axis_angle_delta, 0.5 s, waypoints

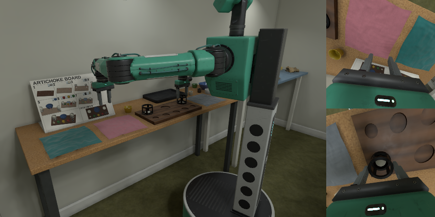R 439 -146 75, -1 0 -100, 29 96 -1, 72. L 636 397 145, 0 0 -100, 15 99 0, 46. Base. Camera -270 1142 523, 53 -77 -35, -83 -56 -1

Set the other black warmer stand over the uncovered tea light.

right position: 0.0 0.0 -0.7; gripper: 6.6
left position: 0.0 0.0 0.0
base: 0.0 0.0 0.0
